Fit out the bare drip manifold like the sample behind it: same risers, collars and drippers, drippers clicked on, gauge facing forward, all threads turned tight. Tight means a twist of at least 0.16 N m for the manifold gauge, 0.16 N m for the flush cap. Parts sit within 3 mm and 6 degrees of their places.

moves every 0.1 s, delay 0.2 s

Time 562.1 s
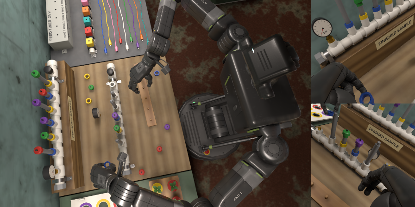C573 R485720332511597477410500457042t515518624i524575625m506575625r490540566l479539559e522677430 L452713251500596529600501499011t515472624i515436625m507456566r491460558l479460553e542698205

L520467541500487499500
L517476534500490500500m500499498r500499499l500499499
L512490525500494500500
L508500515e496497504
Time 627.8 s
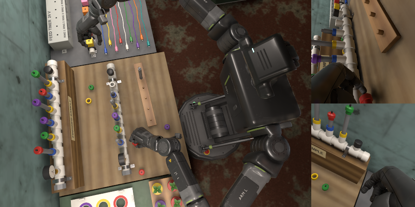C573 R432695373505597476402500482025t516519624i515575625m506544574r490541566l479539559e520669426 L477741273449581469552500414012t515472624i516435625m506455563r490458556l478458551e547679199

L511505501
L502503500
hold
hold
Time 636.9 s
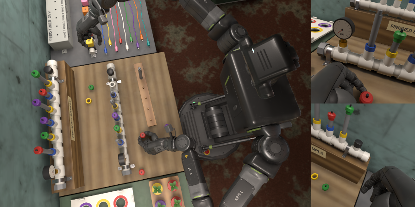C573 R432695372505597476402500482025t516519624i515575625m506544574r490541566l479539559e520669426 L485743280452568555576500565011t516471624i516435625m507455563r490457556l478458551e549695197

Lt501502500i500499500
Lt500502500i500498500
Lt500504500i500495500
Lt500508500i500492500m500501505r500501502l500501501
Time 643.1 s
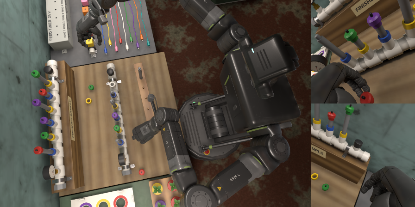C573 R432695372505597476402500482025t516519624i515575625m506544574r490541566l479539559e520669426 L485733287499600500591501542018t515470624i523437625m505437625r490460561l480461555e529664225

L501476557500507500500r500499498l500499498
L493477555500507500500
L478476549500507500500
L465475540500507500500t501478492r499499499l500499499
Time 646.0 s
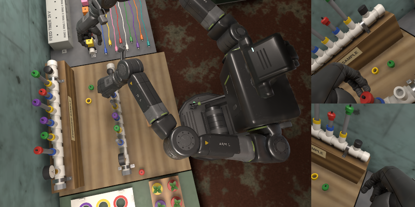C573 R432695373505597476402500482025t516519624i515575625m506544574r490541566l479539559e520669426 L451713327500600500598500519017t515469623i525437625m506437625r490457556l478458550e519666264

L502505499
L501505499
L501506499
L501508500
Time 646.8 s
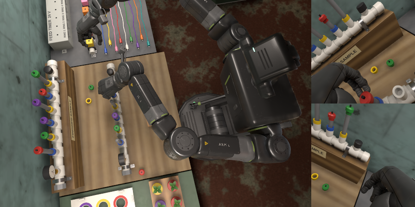C573 R432695372505597476402500482025t516519624i515575625m506544574r490541566l479539559e519669426 L450715326499600500598501519017t515470623i524438624m506438624r490457556l478458550e519668264

R500499499 L500495500500500500500m499512495
Lt504473488i496517494m499510497
hold
Li497519493
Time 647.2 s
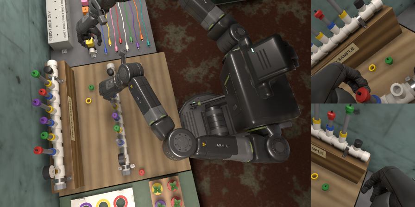C573 R431695372505597476402501482025t516519624i515575625m506544574r490541566l479539559e519669426 L450718326500600500598500519008t515464622i524439624m506443622r490457556l478458550e518671263

hold
hold
L502498499t502480492i496514495m500507497
L502497499t501494498i497505498m500501499
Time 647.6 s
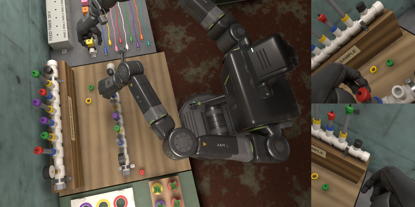C573 R432695373505597476402500482025t516519624i515575625m506544574r490541566l479539559e520669426 L450716327499600500598501519007t515464622i526440625m505444623r490457556l478458550e519670263

Lt501502501i498500500m500498501
Lt501503501i499499500m500497501
Lt501503500i499499500m500496501
Lt500502499i499499499m500496500
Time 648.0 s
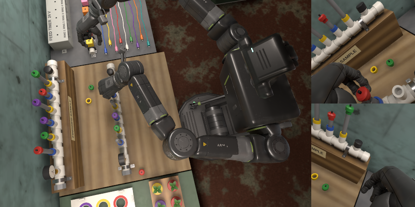C573 R432695372505597476402500482025t516519624i515575625m506544574r490541566l479539559e520669426 L450715326499600500598501519009t515464622i526437625m504445623r490457556l478458550e519670263

Lt500506500i500495500m500492501r500501501l500501501
Lt500511501i499491500m501488501r500501502l501503503
Lt500510502i499493501r500502506l500501504
L502495499m501493501r500501504l500501503
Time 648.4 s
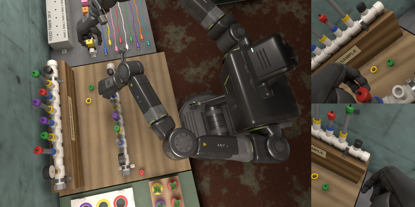C573 R432695372505597476402500482025t516519624i515575625m506544574r490541566l479539559e520669426 L450715326499600500598501519016t515468622i525435625m504439623r490457556l478459551e519669263

L502488499t500503501i499499500m501497501l501500505
L501484499t500495501i499506500m501503501r500501505l501501505
L501487499r500501505
L501493499i500505500m500505500l500500502
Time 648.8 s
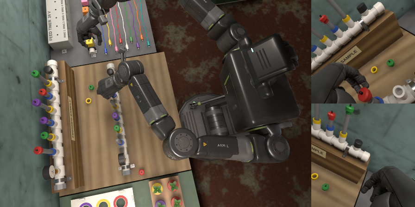C573 R432695372505597476402500482025t516519624i515575625m506544574r490541566l479539559e520669426 L451714326499600500598501519035t515478624i524428626m506429625r490459561l478461555e519669263

L501498499t500494500i500506500m500505500
Lt500495500i500506500m500505500
L501500499t500495500i500506500m500505500
Lt500495500i500506500m500505500
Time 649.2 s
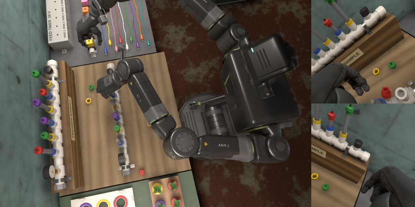C573 R432695372505597476402500482025t516519624i515575625m506544574r490541566l479539559e520669426 L450711326499600500598501519022t515472625i524435626m506434625r490460566l479461559e519667264

Lt500495500i500505500m500505500
Lt500498499i500502499m500501499
Lt501489497i499506498m500505498r500500499l500500499
Lt500499500i500501500m500502500r500500501l501500500
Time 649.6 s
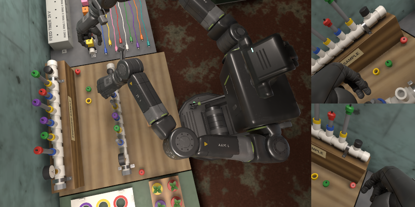C573 R432695372505597476402500482025t516519624i515575625m506544574r490541566l479539559e520669426 L450711326499600500598501519008t515465625i524443626m506441625r490460566l479461559e519668264

Lt501491497i499504499m500504499r500500499l500500499
L501501499t502481492i498509496m499509496r500500497l500499498
L501504499t499503501i501498501m500500501r500500501l500500501
L502506499i501497501r500500502
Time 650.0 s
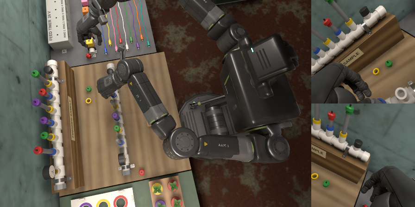C573 R432695372505597476402500482025t516519624i515575625m506544574r490541566l479539559e520669426 L450711326499600500598501519000t516459623i523446625m506444625r490460566l479461559e519668264

L502506499r500500502l500500501
L501505499t500504501
L501505500
L501505500l501500500
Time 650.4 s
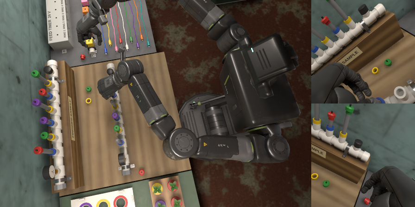C573 R432695372505597476402500482025t516519624i515575625m506544574r490541566l479539559e520669426 L450713326499600500598501519002t515461624i524444625m506444625r490460566l479461560e519669263

L502505500e500501502
L502505499e500500502
L502505499
L501505499
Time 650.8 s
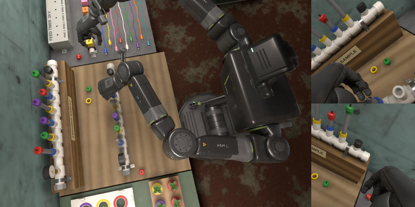C573 R432695372505597476402500482025t516519624i515575625m506544574r490541566l479539559e520669426 L450716326499600500598501519004t515463624i524444625m506444625r490460566l479461559e519670263

hold
hold
Lm500499500
Lt500498500
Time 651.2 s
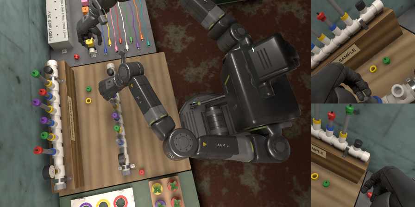C573 R432695372505597476402500482025t516519624i515575625m506544574r490541566l479539559e520669426 L450717326499600500598501519005t515464625i524444625m506445625r490460566l479461559e519670263

hold
L502502499m500498501
L502505499
L502507499t501498499
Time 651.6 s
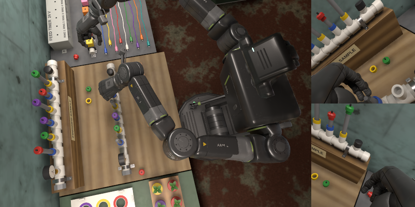C573 R432695372505597476402500482025t516519624i515575625m506544574r490541566l479539559e520669426 L450717326499600500598501519004t515463625i524444625m506444624r490460566l479461559e519670263

L501507499500500499500m501498502
hold
Lm501497503
L502506500t500496499m500496504
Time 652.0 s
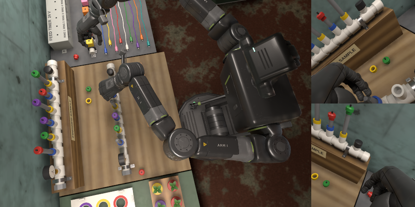C573 R432695372505597476402500482025t516519624i515575625m506544574r490541566l479539559e520669426 L450718326499600500598501519005t515464625i524444625m506445623r490460566l479461559e519671263

hold
Lt500495499
L502507500m500495505
Lm501494505
L502508500t501494498
Lm501493505
hold
Lt500493498m500492505
R500500500i500499500 L502507500t500496498i500497500m500489505
R494506502502501500500t500504500i500497500r500500499 L503498500t500502499i500492500m500482505
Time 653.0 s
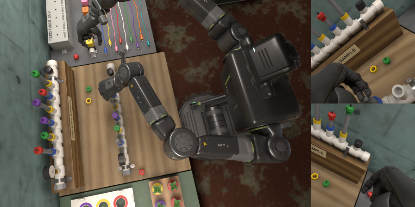C573 R432695372505597476402500482025t516519624i515575625m506544574r490541566l479539559e519669426 L450717326498600500598502519005t515464625i524444625m506446624r490460566l479461559e519671264

R486515504504502501500t499500500i500499500r500499500 L503486500t500510499i500487500m500474504
R476526506508504502500 L504469499t500516500i500486500m500470502
R470534508512505504500 L507454497t500503501i500501500m500502498
R467537508515506505500 L520458492t500503501i500499500m500509497e506476488
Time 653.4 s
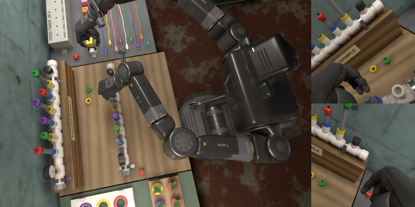C573 R426701374504598480401501485024t515520624i515574625m506544574r490540566l479539559e517670423 L450713326500600500598500519031t515472624i524431625m506421628r490460566l479461559e519669264

R465539509517507505500r500501500 L532473488t500506501i500495500m500506498e506480477
R464540509517508505500 L542494483t500508500e505490466
R464541509517508506500 L547509482i500495500e504498465
R465541509516507505500 L550520482e504503465
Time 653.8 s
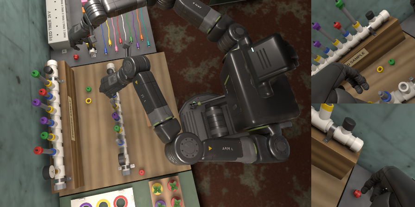C573 R412716379497600501400498493025t515519624i515574625m506544574r490540566l479539559e509673414 L460702323499600500598501519037t515479625i524427625m506427626r490460566l479461559e521661256

R465540509515506505500 L551525482
R471532508511504504500 L549527482
R479523506506503503500 L545528483
R489512504503502502500 L535526488
